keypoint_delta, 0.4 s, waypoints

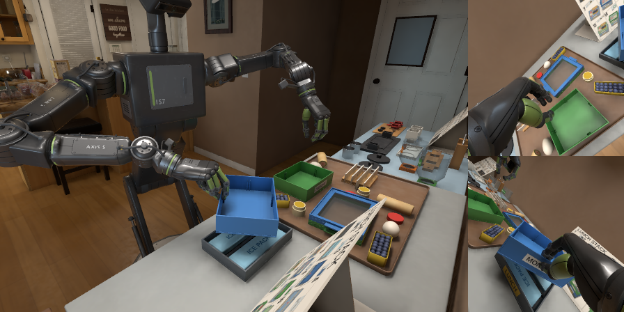R -36 370 586, 48 88 -5, 87 -48 -10, 0, tips 15 41 123, 23 54 125, 7 55 126, -10 42 57, -22 41 51. L 273 295 854, -5 100 5, -60 -7 79, 16, tips 15 -31 124, 24 -62 126, 6 -63 125, -10 -40 66, -21 -39 60. Base. Camera 512, 0 40 92, 100 0 0

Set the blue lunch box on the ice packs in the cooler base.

R507507513495503487501498480t503521491i498489495m498486492r500500500l500500500 L500500500497500504502500497t500501500i500500500m499499500r500500500l500500500 B500500500
